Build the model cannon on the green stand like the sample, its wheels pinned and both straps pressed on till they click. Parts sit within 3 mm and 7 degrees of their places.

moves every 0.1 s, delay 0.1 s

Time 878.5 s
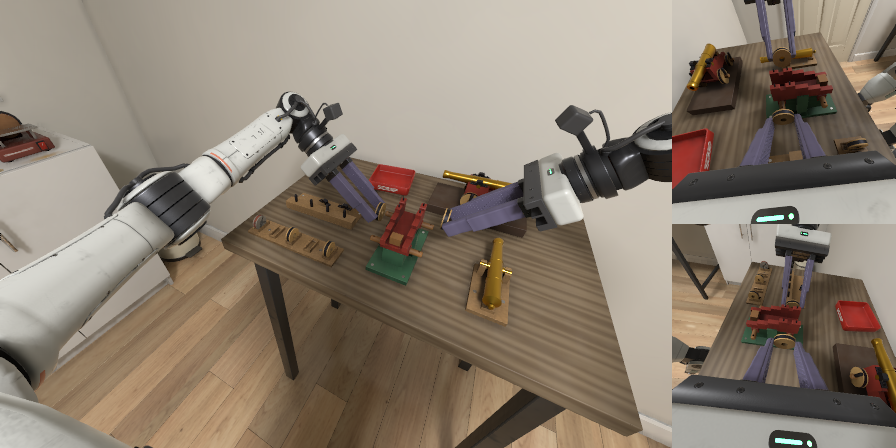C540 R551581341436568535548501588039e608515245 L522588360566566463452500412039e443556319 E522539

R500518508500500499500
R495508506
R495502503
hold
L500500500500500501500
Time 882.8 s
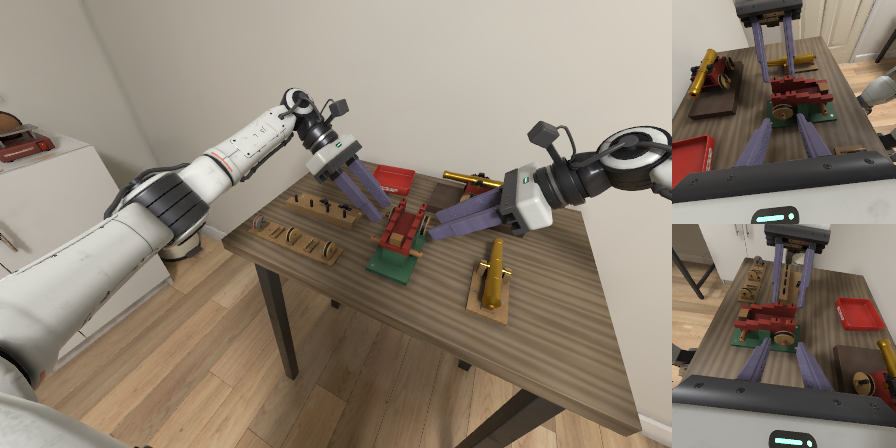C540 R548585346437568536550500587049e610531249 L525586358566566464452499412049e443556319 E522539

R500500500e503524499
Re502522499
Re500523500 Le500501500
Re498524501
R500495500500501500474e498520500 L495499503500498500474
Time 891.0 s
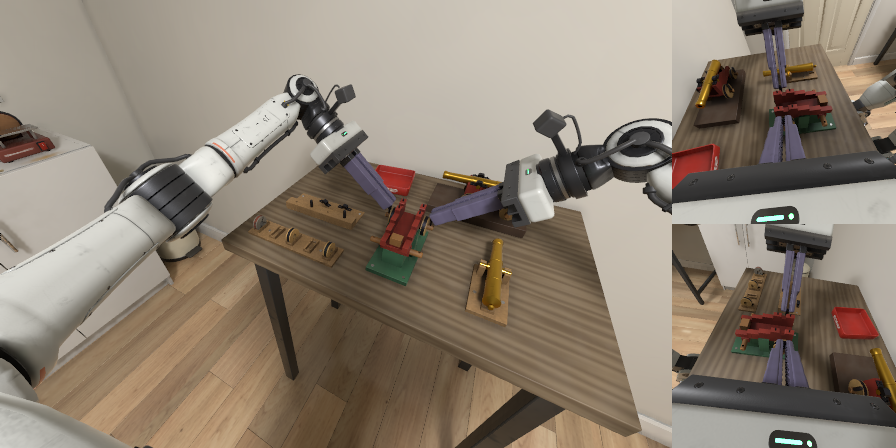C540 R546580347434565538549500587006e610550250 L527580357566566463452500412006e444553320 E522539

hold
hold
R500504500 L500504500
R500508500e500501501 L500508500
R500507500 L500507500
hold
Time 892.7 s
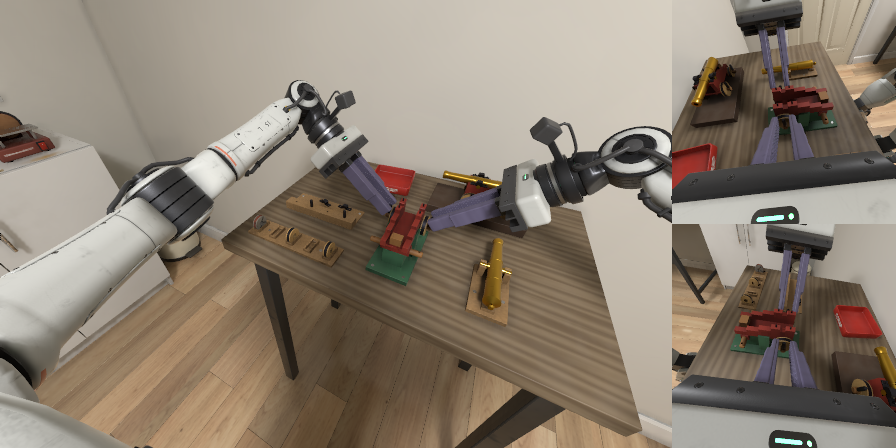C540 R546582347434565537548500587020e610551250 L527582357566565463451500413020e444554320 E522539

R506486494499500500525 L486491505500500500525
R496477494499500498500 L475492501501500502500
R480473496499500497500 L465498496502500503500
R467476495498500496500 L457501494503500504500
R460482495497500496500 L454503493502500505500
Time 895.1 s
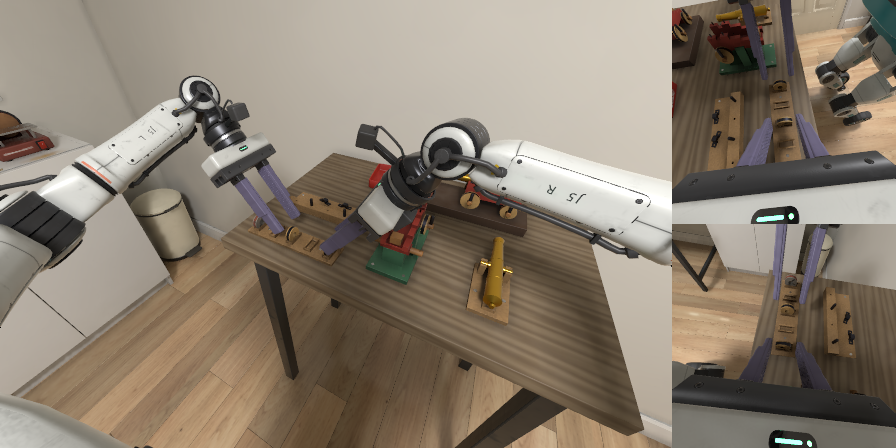C540 R498588339447580529549500587045e588540267 L476588351553580470451500413045e404557309 E522539

R500517500 L500517500
R500514499 L500514500
R500507500 L500507500
R500502500 L500502500
hold
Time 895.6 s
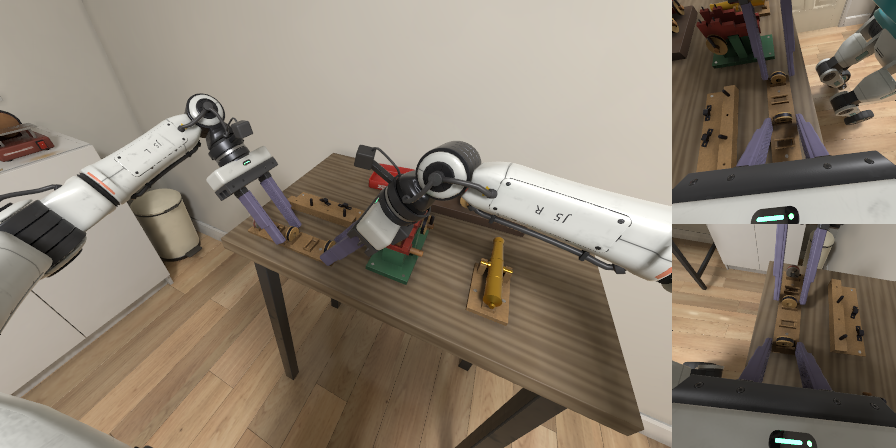C540 R498594339447580529549500587045e588543267 L476595351553580470451500413045e403559308 E522539

R500500500500500499460 L500500500500500500460
R500500500500500499460 L500500500500500500460
R500500500500500500460 L500500500500500500460
hold
L500500500500500500469
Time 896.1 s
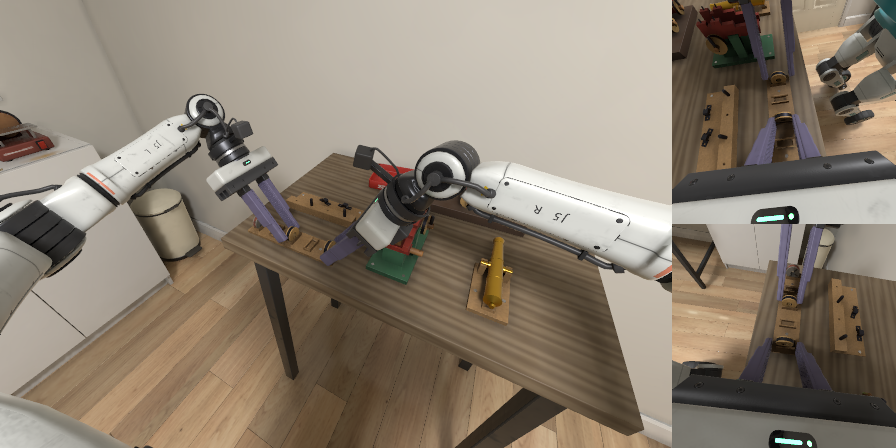C540 R498595339448580529549500587039e588543267 L476595351553580470452500413031e403559308 E522539

R500500500500500500469
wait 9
R500497500 L500497500
R500495500 L500495500
R500493500 L501493500
R500490500 L501491500
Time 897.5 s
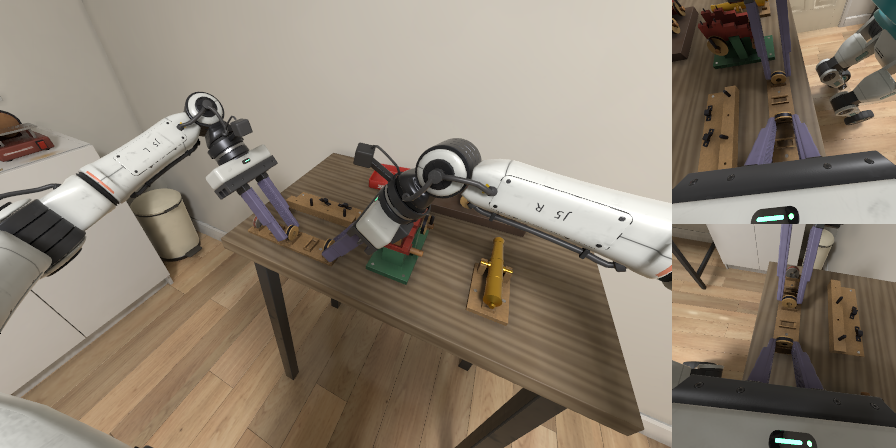C540 R498593339448580529549500587031e588542267 L476594351553580471452500413031e403559308 E522539

R503485499 L504488499
R508481498 L510487498
R518476495 L522490495
R527471492 L534495492
R534468490 L541497491
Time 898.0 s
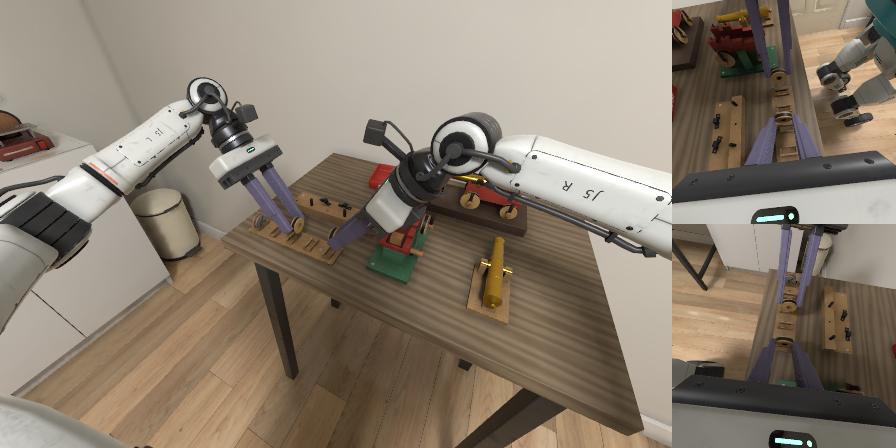C540 R502584338448580530549500587031e591538265 L481588350553580470452500413031e406558310 E522539

R537468488 L544498490
R539479484 L544500490500499500500
R542492480 L541501491
R542505476 L534501492
R540515476499499500500 L526501494
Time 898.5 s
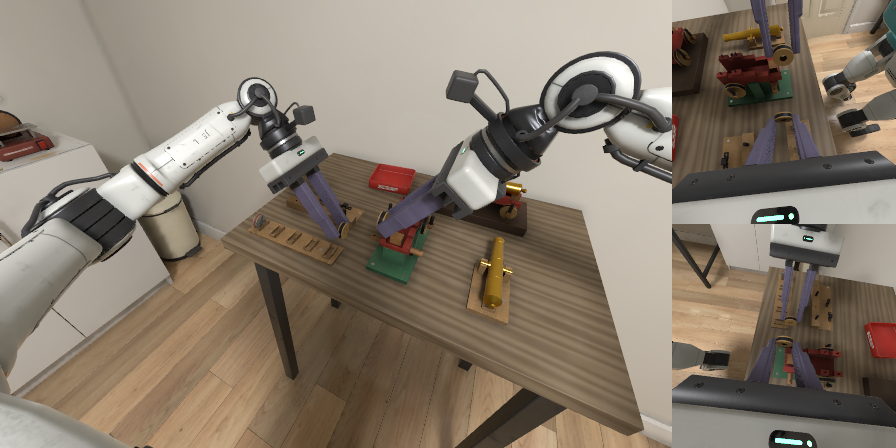C540 R525572328448580530549499587031e610535250 L506587344552580471452499412031e420559316 E522539

R537523483 L517500495
R533528492e517514479 L510500496
R523528503e508511489
R512525511
R502516512
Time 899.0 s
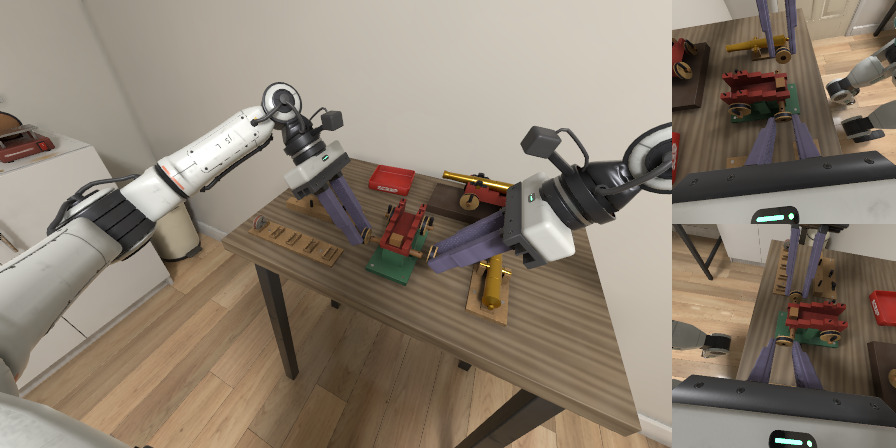C540 R542584323447580529548500588031e618543241 L513588342553580471452500412031e423560316 E522539

R497506508
R497501503
hold
R500500500
hold
hold
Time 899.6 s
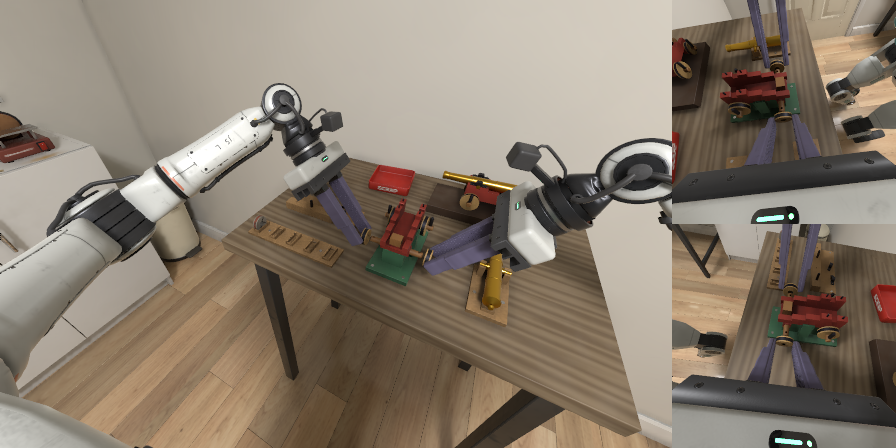C540 R542589326447580529548500588031e616544243 L513588342553580471452500412031e423560316 E522539

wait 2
R499500501 L502500500
R497500502 L504501499
R495500503 L506501497
R494500503 L506500496
R495500502 L504500498
hold
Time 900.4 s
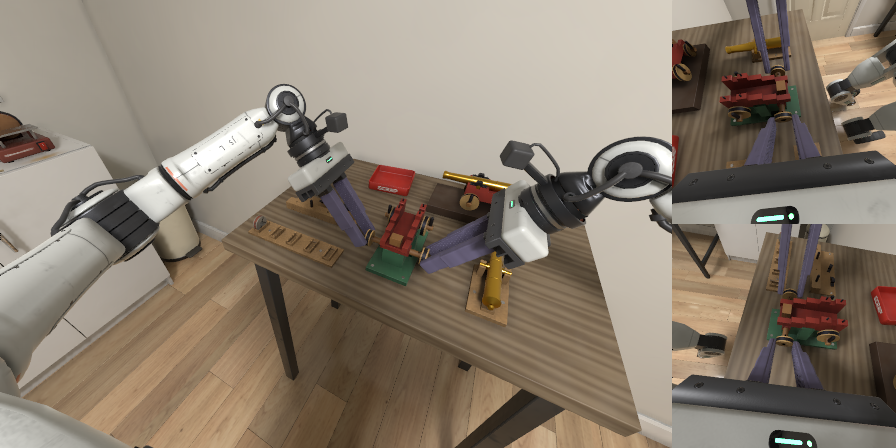C540 R540589328447580529548500588031e615544245 L515589341553580471452499412031e424560316 E522539

hold
hold
R497500502 L504500498
R493500504 L507500496
R491500505 L509500495
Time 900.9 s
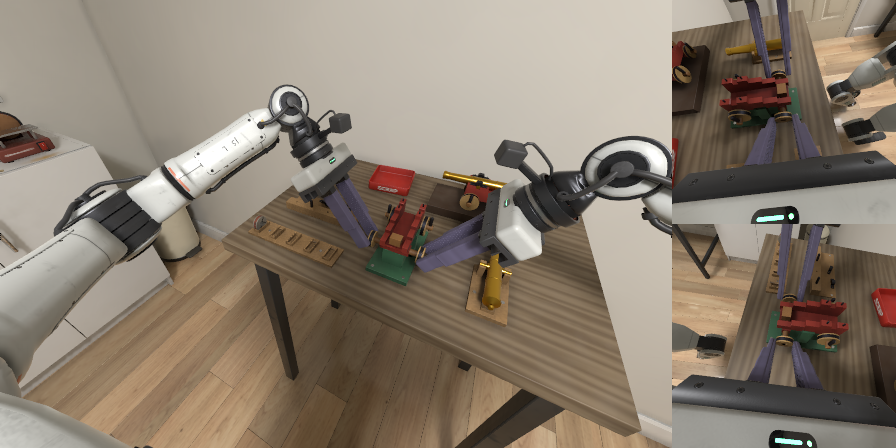C540 R538589328447580529548500588031e614544246 L516589340553580471452499412031e425560316 E522539

R492500505 L508500495
R495500503 L505500497
hold
hold
R499500500500499500510 L501500499500501500510
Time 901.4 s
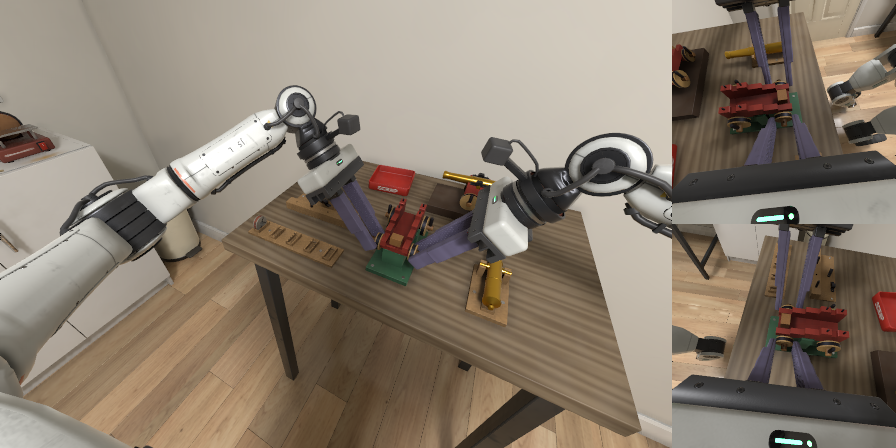C540 R536589330448580529548500588031e612544248 L519589339553580471452500412031e426561317 E522539

R499500500500499500506 L501500499500501500505
hold
hold
hold
L500500501
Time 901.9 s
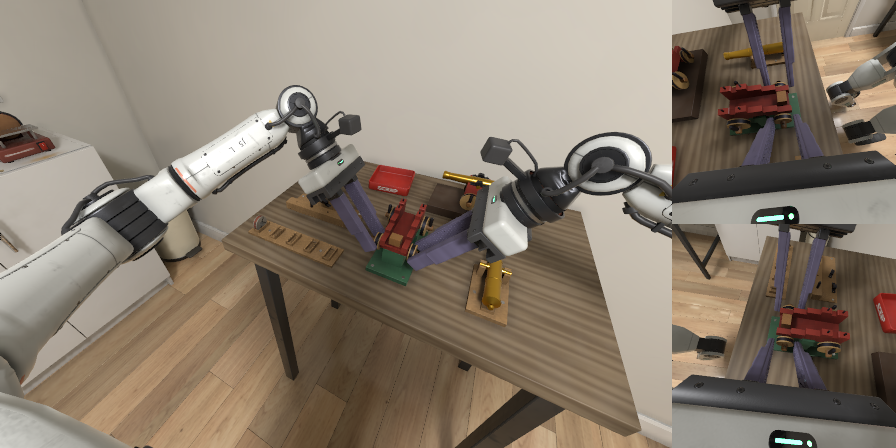C540 R535589330447580528547500588036e612544248 L519589339552580470451499413036e427560317 E522539

hold
hold
hold
hold
R507495498 L492496506500499500500
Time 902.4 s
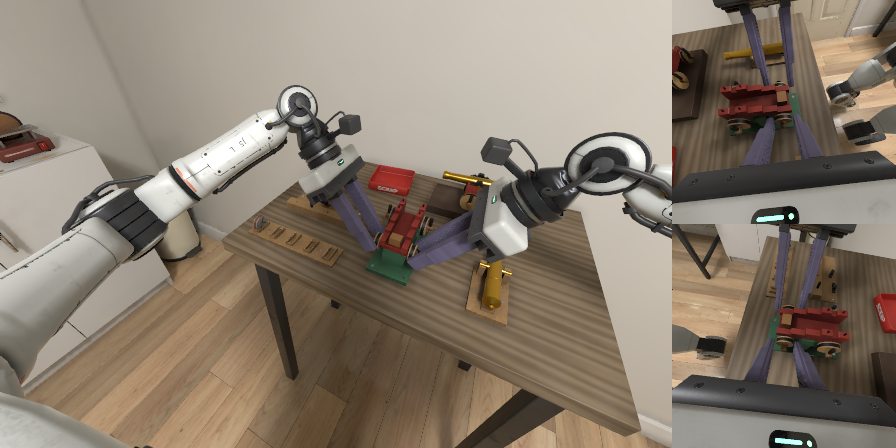C540 R535589330447580528547500588036e612544248 L519589339552580470451499413035e427560317 E522539

R511487496500501500486 L484491512500497499487
R503475501501501501500 L477489522499492497500
R492465510501500501500 L472492530499488495500
R485461517 L468494537499485494500
R481463521501500501500 L467495539498483493500
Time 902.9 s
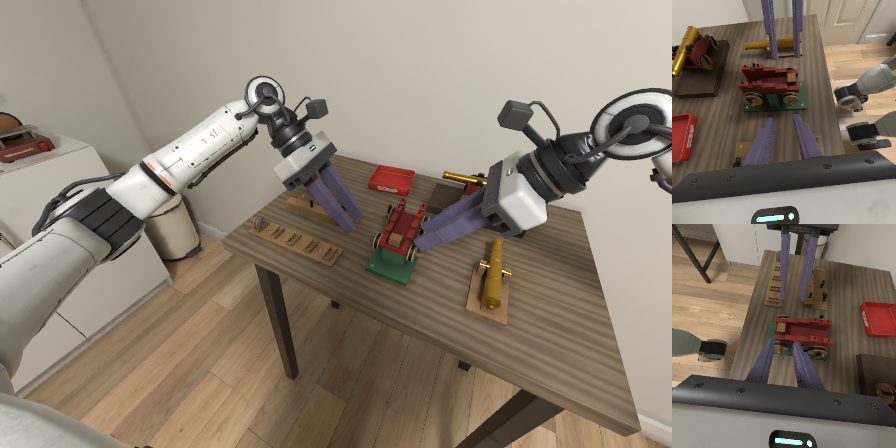C540 R536576332447579529548500588023e612540249 L508585350560577477464501407028e420559315 E522539

R475480527501500502500 L466498540498482493500
R470499533501500502500 L466502540499483493500
R468512536 L469503538499485494500
R469518535501501501500 L473504532499486495500
R469522535502501501500 L481505522500490497500
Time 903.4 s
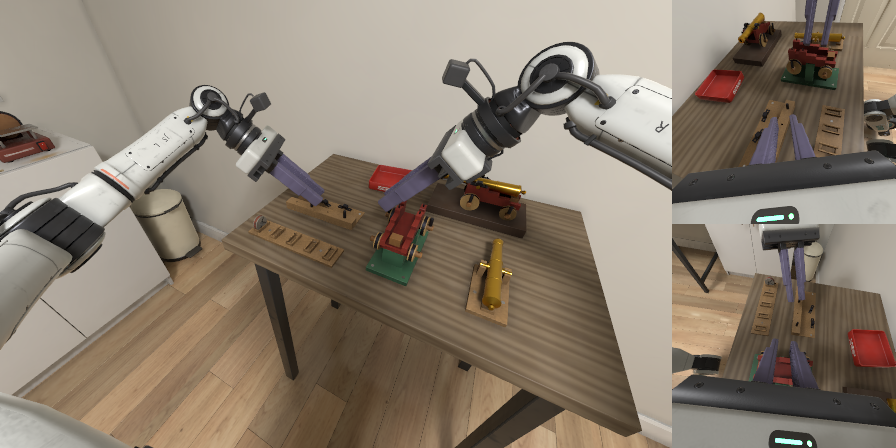C540 R521572348444578529548501588022e595536263 L490584371574567496494500400022e408560310 E522539

R470522535502501501500 L488506513500494498500
R474523530502501501500 L495504506
R479523524502501501500
R487520516
R493515509
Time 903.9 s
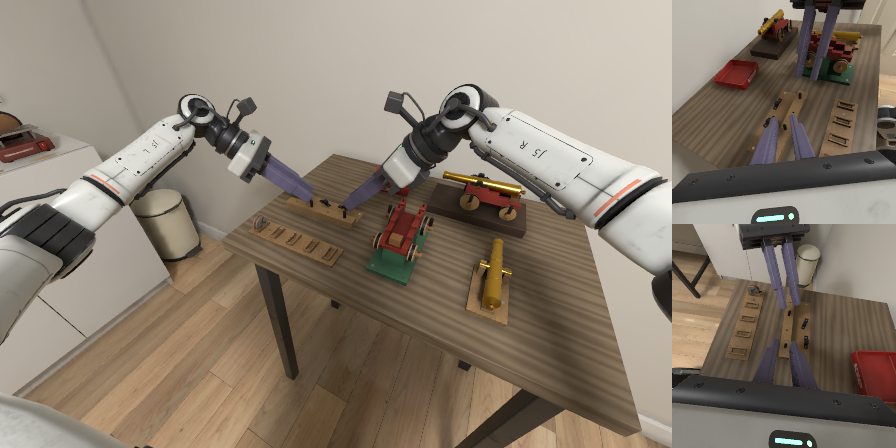C540 R507584364443576531548500588022e573541273 L485586376576565501502500400022e405561309 E522539

R497508505
hold
hold
hold
R500500500500500501500
hold
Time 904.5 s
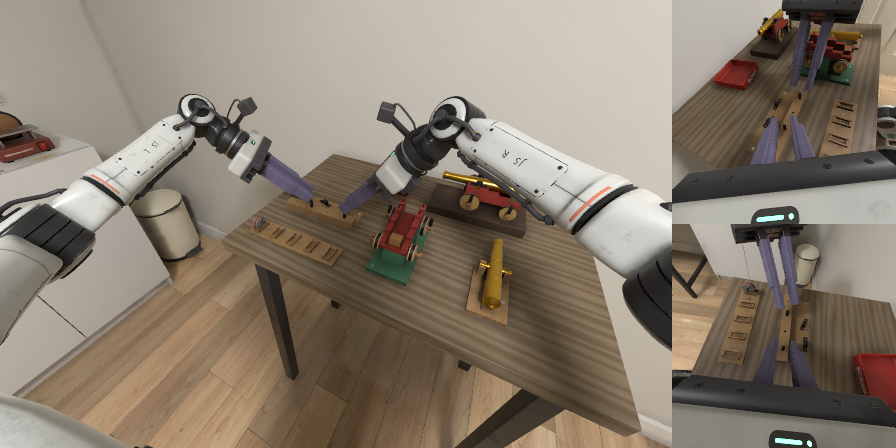C540 R505586365443576532548499587022e569543274 L485586376576565501502500400022e405561309 E522539

hold
R500507500 L500506501
R500514500 L499513501
R500515500 L500515501
R500511500 L500511501
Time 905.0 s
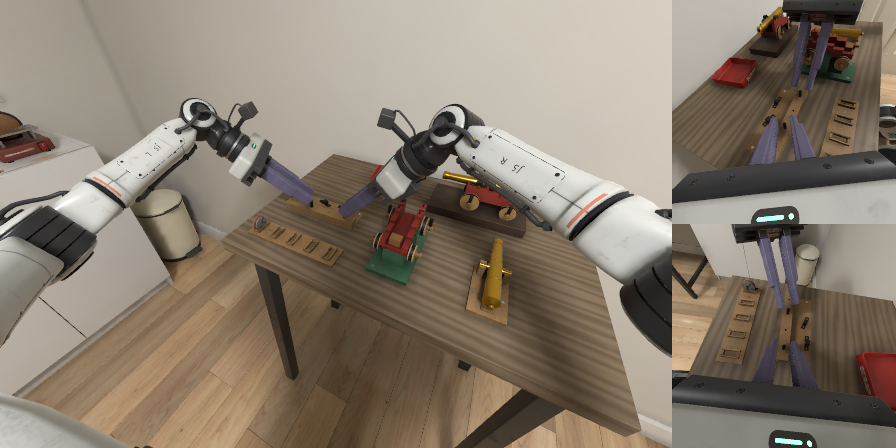C540 R505590365443575532548500587022e569544273 L485589376576566501502500400022e405562308 E522539

R501507500 L500506500
hold
hold
R500500500500500500478 L500500500500500500478
hold
hold
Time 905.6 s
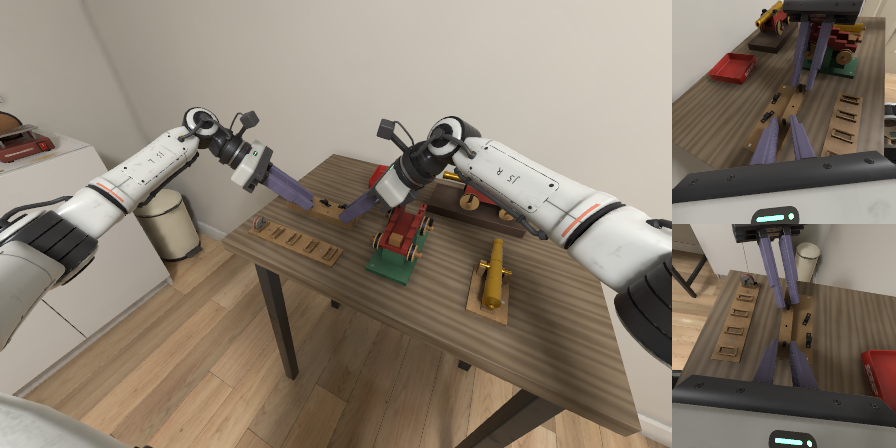C540 R506593365443575532548500588022e570546273 L485592377576565501502500400022e405563308 E522539

hold
hold
hold
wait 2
R500496500 L500496500
R500492500 L500492500
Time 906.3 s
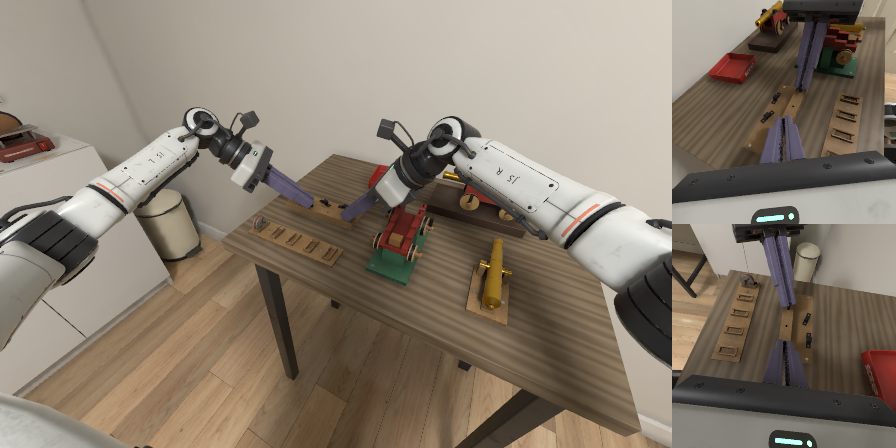C540 R506593365443575532548500588006e570546273 L485592377576565501502500400006e405563308 E522539

R500490500 L500490500
R500488500 L500489500
R502485498 L503487497500501500500
R505481494 L507486492500503500500
R511477487 L516488482500507500500
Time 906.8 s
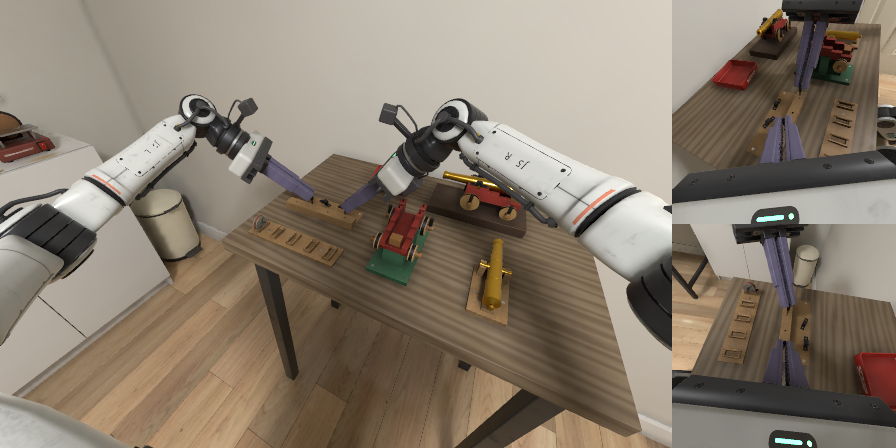C540 R506586365443575532548500587006e570543273 L486586376576565501501500400006e406561309 E522539

R517475480 L524492474500511500500
R521472476 L529493468500514500500
R523471473 L531493465500515500500
R525474470 L531493464500515500500
R528481467e538490477 L531493465499515500500
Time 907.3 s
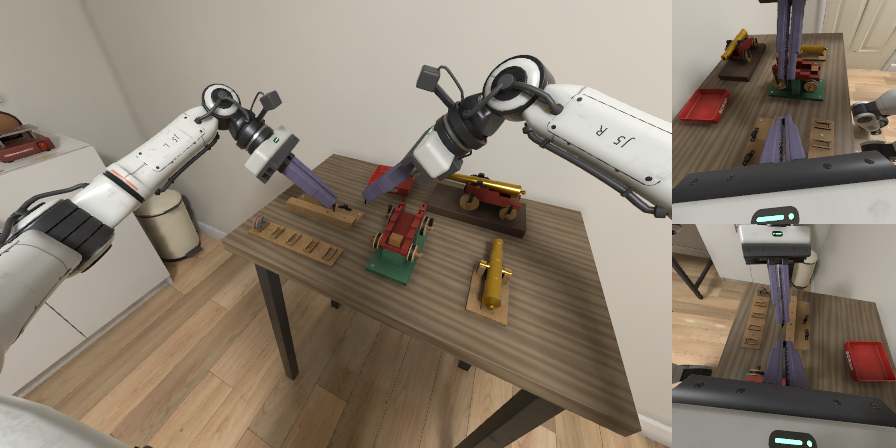C540 R517571353443575533549499587006e588537267 L500581360574566484478500402006e410561311 E522539

R530491466 L531493466499515500500
R530502465 L529493467500514500500
R528511467 L524495472500512500500
R526518470 L518496479500509500500
R520522477 L511501488500505500500
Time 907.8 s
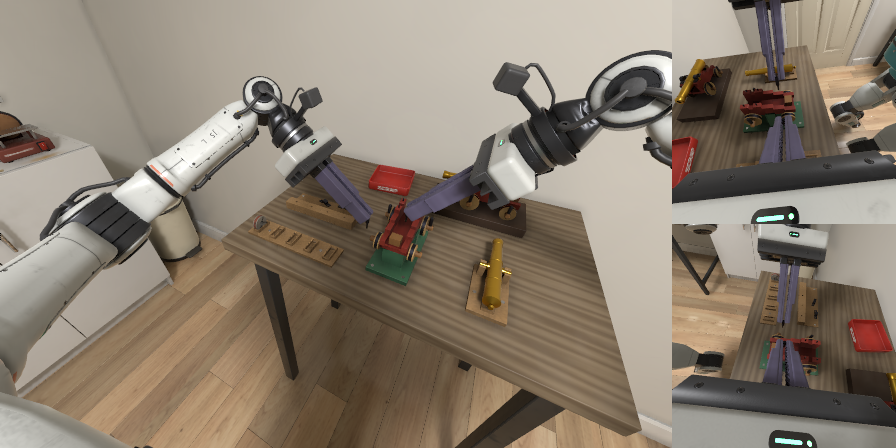C540 R532570334443575533549499587006e608537252 L515578343567566465454500411006e421561315 E522539

R512522485499500500500 L505505494499502500500
R505518494
R502512498
R500506500
R500502500
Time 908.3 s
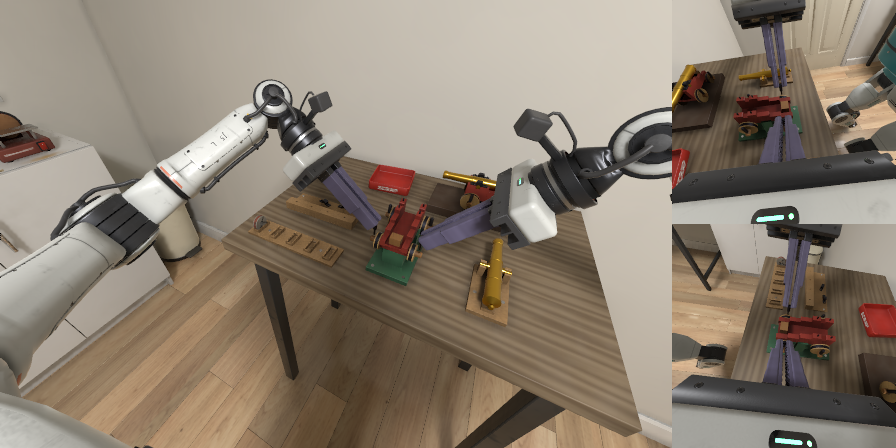C540 R537579329443575532549500587006e615542245 L518579340566566463451499413006e424562316 E522539

hold
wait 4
R500501500 L500502500501500500500
R500502500 L500503499
R500503500 L500503499
R500503500 L500503500
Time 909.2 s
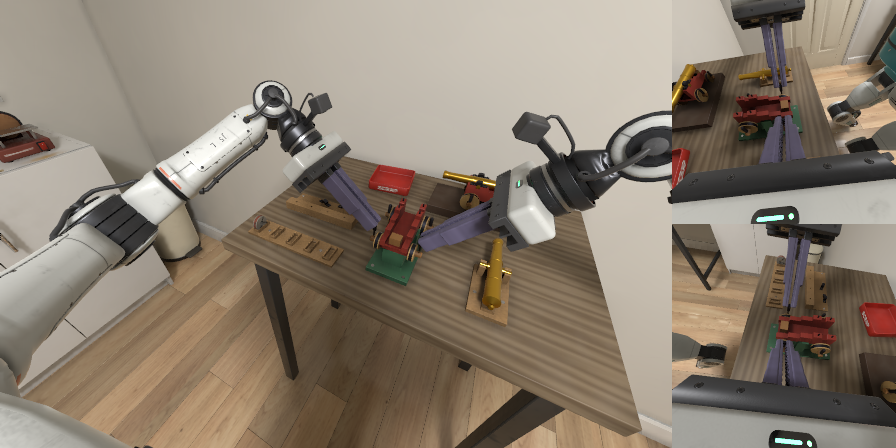C540 R537580329443575532549500587006e615543245 L517579340566566463451500413006e423562316 E522539

R500504500 L500503500
R500503500 L500503500
R500502500
L500501500
hold
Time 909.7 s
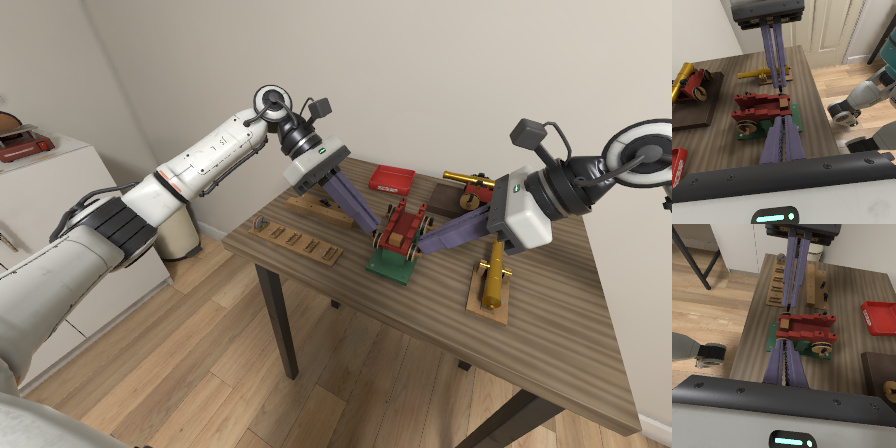C540 R537581329443575532549500587006e615544245 L517581340566566463451500413006e423563315 E522539

hold
R500504500 L500505500
R500508500 L500508500
L500506500
R500502500 L500502500
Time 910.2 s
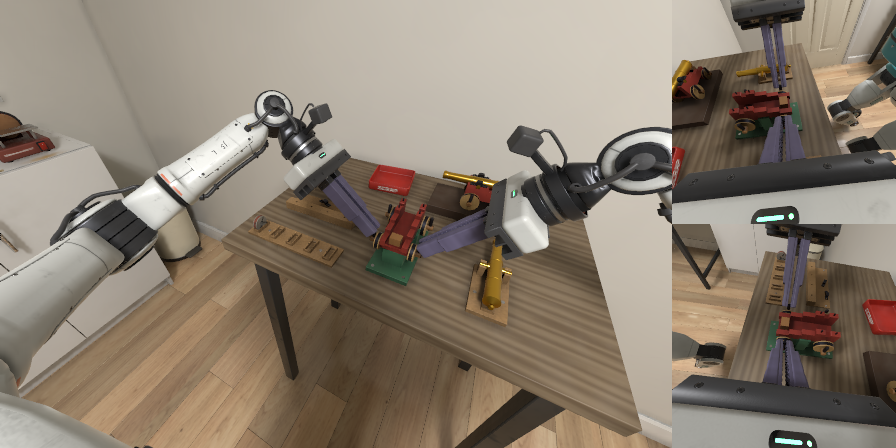C540 R537584329443575532549500587006e615544244 L517583340566566463451500413006e423564315 E522539

hold
hold
R500500500500500500514 L500500500500500500514
hold
hold
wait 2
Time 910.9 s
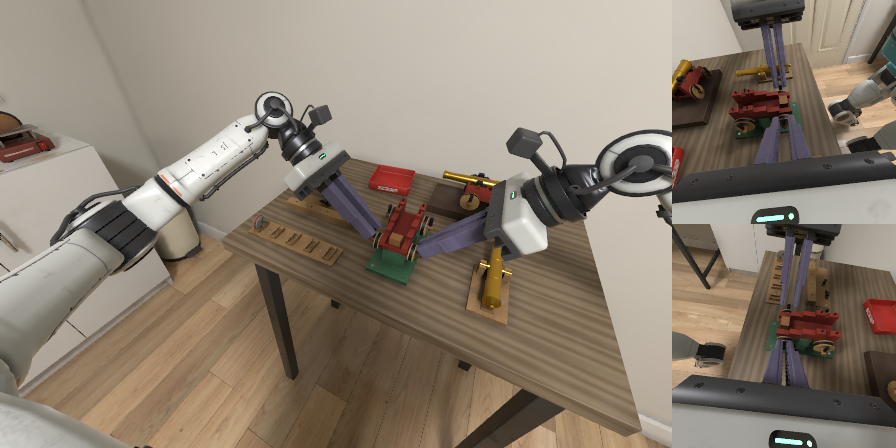C540 R537584329443575532549500587016e615545244 L517583340566566463451500413020e423564315 E522539

hold
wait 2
R506495497500502500500 L495495505500498500500
R512491495500505500520 L490491510500496500520
R513493496501510500500 L492494514500490500500
R511498498502515501500 L497501516500484500500
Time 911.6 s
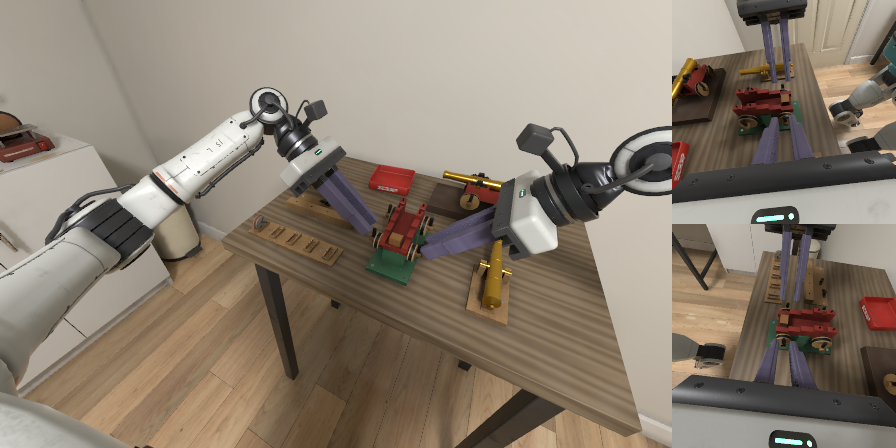C540 R540582328444575534552500585020e617544242 L515581342567566465454500411020e421563315 E522539

R511501499502518501500 L499504517500481500500
R511501499501519500500 L499503518500481500500
R511501499501519500500 L499503518500481500500
R512502499501519501500 L498503518500481500500
R511501499502519501500 L498504517500481500500
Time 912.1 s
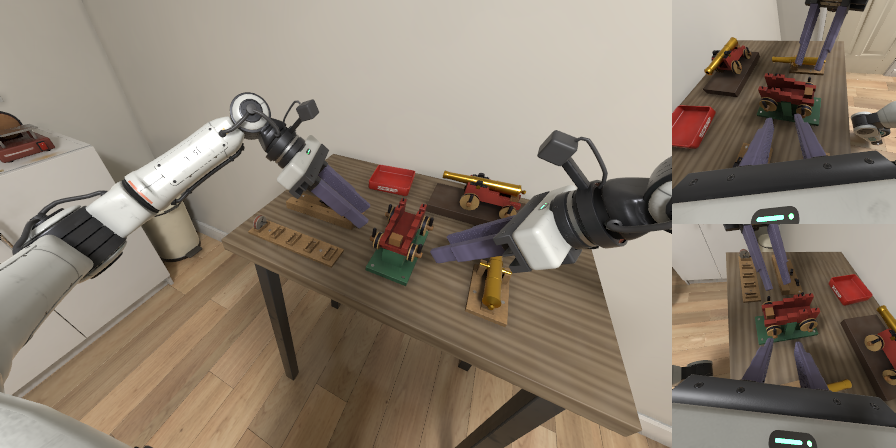C540 R546582327458574553577498564040e622541234 L514582352574566490486500401040e412564311 E522539

R512502498501519500500 L498504518500481500500
R512501498501518500500 L497504518500481501500
R512501498501519501500e500495500 L497503518500481501500
R512502498502519501500 L497503518500481500500
R511502497502519500500 L496503518500481500500
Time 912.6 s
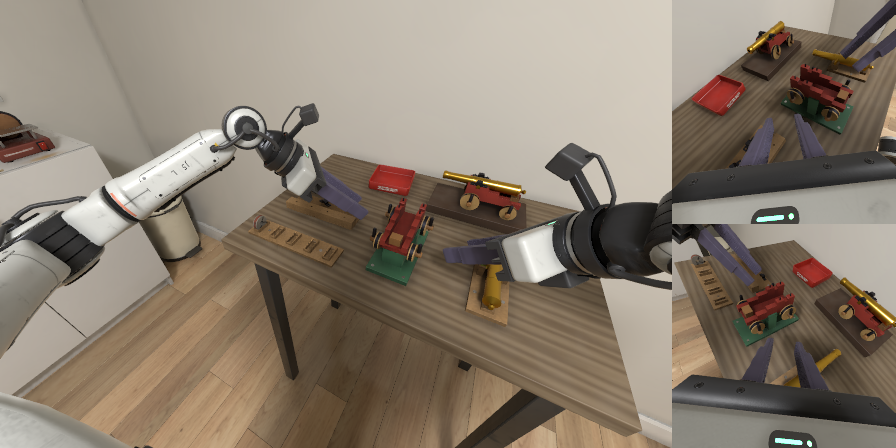C540 R552582326479572567595498532040e623539232 L513584361572567517523499403040e407564309 E522539

R512502497501519500500 L496504518500481500500
R512501497501519501500 L496504517500481500500
R512502496501519501500 L496504517500481500500
R512502496501519500500 L495503517500481501500
R513502496501519500500 L495503517499481501500
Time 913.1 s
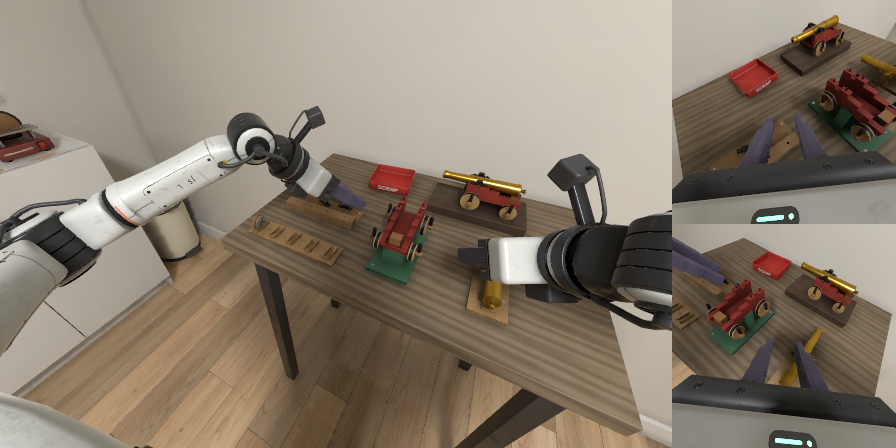C540 R559583324504569572600498497040e621540236 L511586371562567541556499417040e407564309 E522539

R512501496502518500500 L495503517500481500500
R512501496502518500500 L495504517500481500500
R512502495501518500500 L495505516500482500500
R510504496501516500500e490500514 L495505513500485501500
R508505497501512500500e491500511 L496506509500488501500
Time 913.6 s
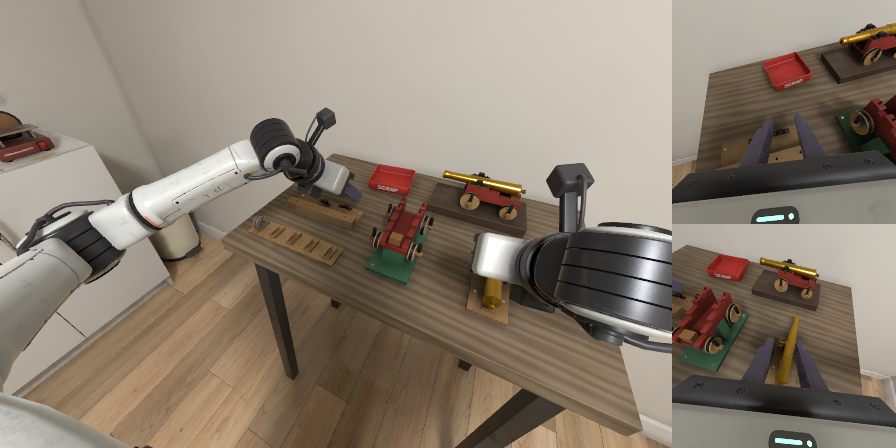C540 R566584321530567568592500460040e614541246 L508589381541568561583499444040e415566312 E522539

R504503498500507500500e494500507 L498504505500493500500
R501502499
R500501500500500500500
R500500500
hold
